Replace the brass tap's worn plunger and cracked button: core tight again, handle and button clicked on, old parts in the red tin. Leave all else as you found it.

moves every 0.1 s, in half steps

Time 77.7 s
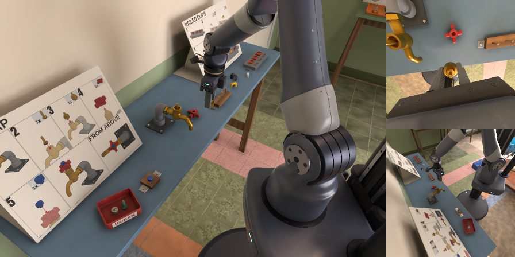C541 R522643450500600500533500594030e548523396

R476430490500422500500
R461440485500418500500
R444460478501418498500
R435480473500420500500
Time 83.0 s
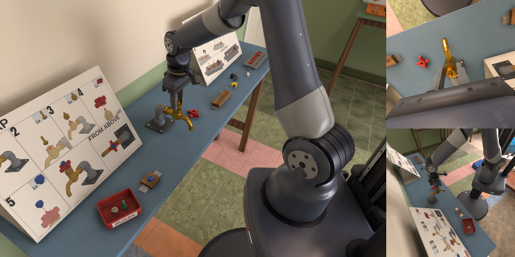C541 R494640439500600500448500414030e535525391

R502504501500502500510
R502504501500502500508
hold
hold
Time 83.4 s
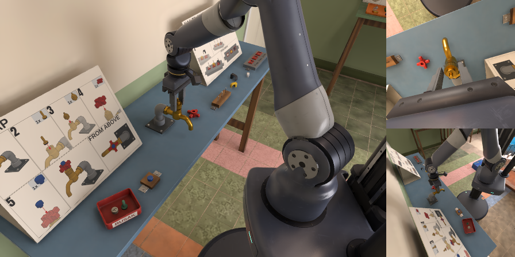C541 R494641439500600500448500415038e535525391

R501498498500476500500
R501498498500432500500
R501498498500404500500
R500498500499396502500
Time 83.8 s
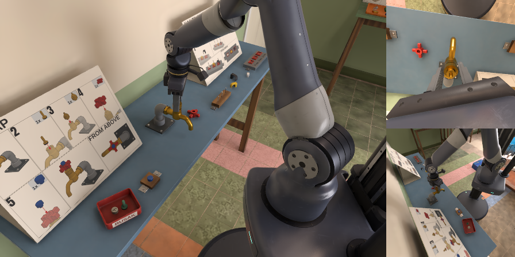C541 R494641439500600500498500400038e535525391

R500498500499392502500
R501500498502394501500
R501500498502394501500
R503498499500394500500
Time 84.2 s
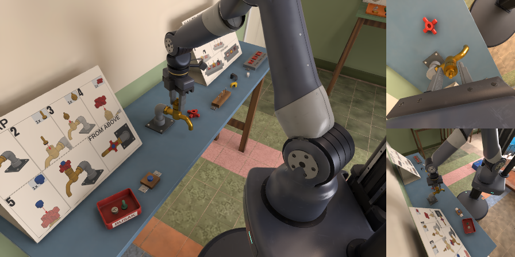C541 R494641439500600500571500430038e535525391

R502498501500394500500
R500498500500394500500
R501500498500394500500
R501500498502394501500
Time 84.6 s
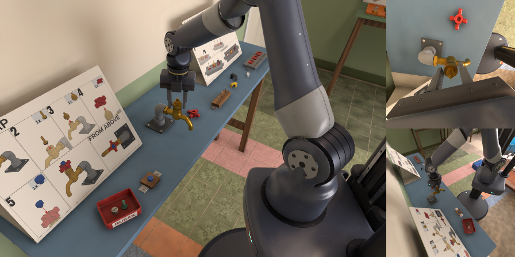C541 R494641439500600500600500504038e535525391

R500498500502394501500
R500498500500396500500
R503498499500394500500
R503498499500392500500
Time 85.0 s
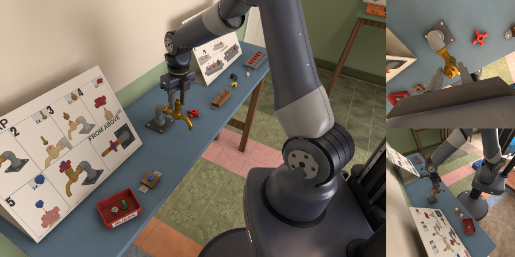C541 R494641439500600500574500567038e535525391

R501498498502394501500
R500500500502394501500
R500500500500394500500
R502498501500394500500
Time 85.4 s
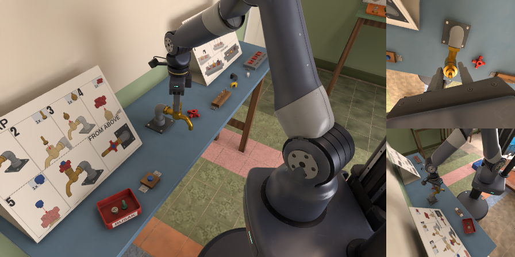C541 R494641439500600500502500600038e535525391

R503498499502394501500
R501498498502394501500
R501500498500396500500
R500500500500394500500
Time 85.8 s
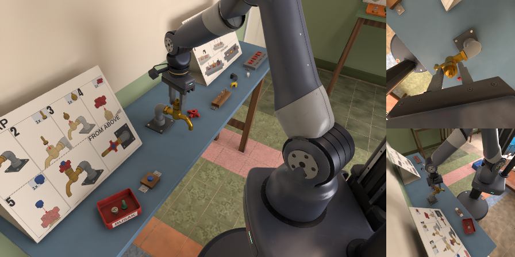C541 R494640439500600500423500564038e535525391

R500498500502394501500
R501498498502394501500
R501498498500396500500
R501498498500392500500
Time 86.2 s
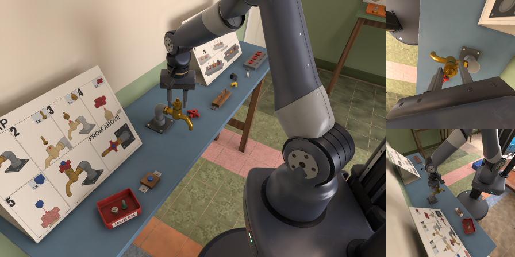C541 R494640439500600500401500488038e535525391

R502500501502416501500
R502500501502462501500
hold
R501498498
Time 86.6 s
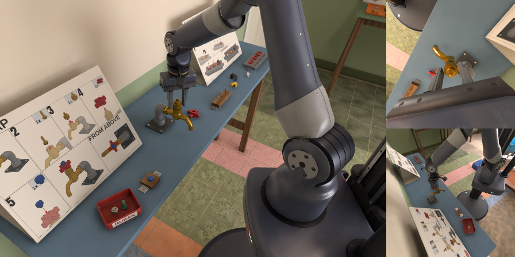C541 R494640439500600500408500461038e535525391

R501498498500500500462
hold
hold
hold
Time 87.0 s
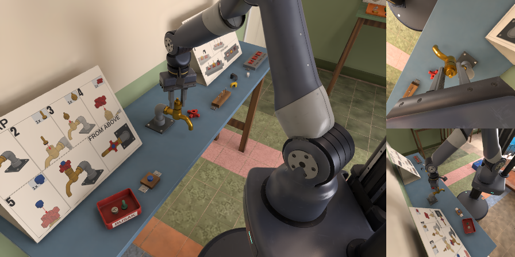C541 R494640439500600500408500461030e535525391

R500500500500524500500
R500500500500568500500
R500500500500598500500
R500500500500604500500
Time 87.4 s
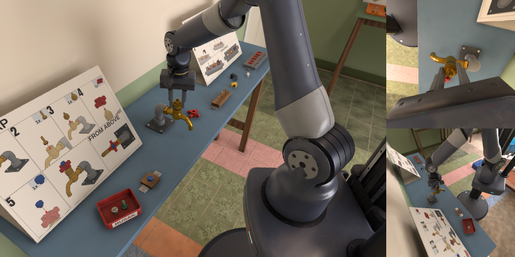C541 R494640439500600501401500514030e535525391

R500500500500604500500
R500500500497608501500
R500500500497606501500
R500500500500608500500
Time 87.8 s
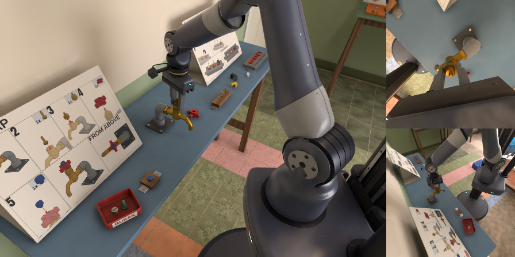C541 R494640439500600500434500575030e535525391

R500500500500606500500
R500500500499606502500
R500500500500606500500
R500500500498606499500
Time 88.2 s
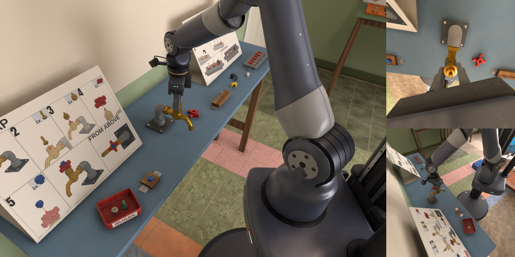C541 R494640439501600500518500598030e535525391

R500500500499606502500
R500500500499606502500
R500500500497606501500
R500500500499606502500
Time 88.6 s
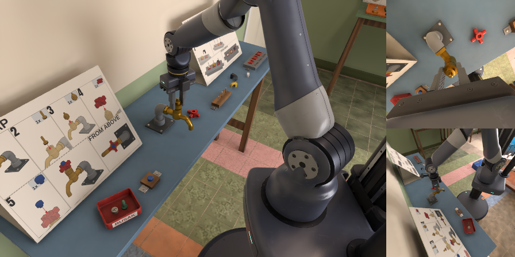C541 R494640439501600500578499563030e535525391

R500500500499606502500
R500500500499608502500
R500500500499606502500
R500500500499606502500
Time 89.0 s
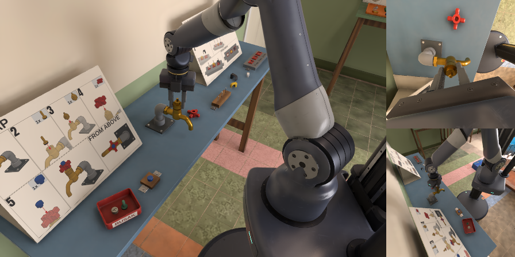C541 R494640439501600500598499478030e535525391

R500500500499608502500
R500500500499608502500
R500500500499606502500
R500500500499604502500
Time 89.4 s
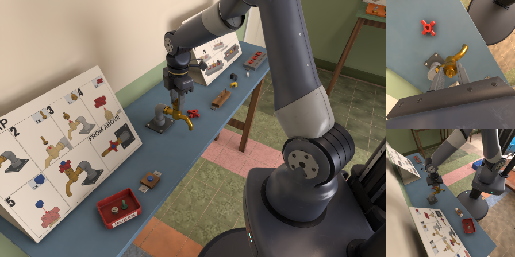C541 R494640439501600500559500419030e535525391

R500500500499604502500
R500500500499606502500
R500500500499608502500
R500500500500606500500
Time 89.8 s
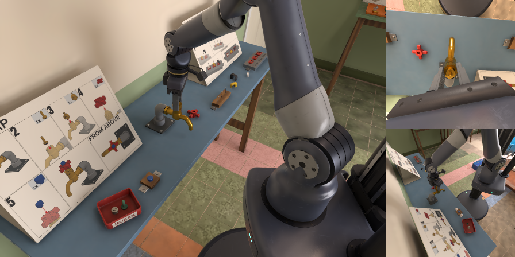C541 R494641439500600500483500402030e535525391

R500500500500582500500
R500500500499538502500
R500500500500510500500
hold
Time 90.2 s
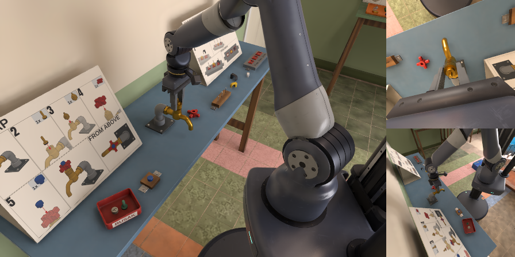C541 R494641439500600500448500415030e535525391

hold
hold
R500500500499500502510
R500500500500500500508
R503500499500498500500
